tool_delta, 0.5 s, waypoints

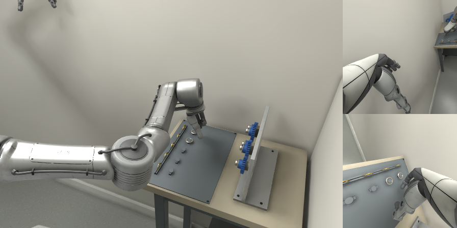R 105 698 836, 30 91 -29, -1 31 95, 26, tips 15 21 122, 17 81 124, 7 47 80, -11 43 71. L -526 307 1158, 0 100 0, -87 0 -50, 104, tips 9 10 133, 25 -112 135, 6 -113 135, -11 -113 131. Base. Camera 758, 0 58 81, 100 0 0

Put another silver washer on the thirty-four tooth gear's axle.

R540540515466536515501t500501500i500498500m500500500r500500500 L500500500500500500500t500500500
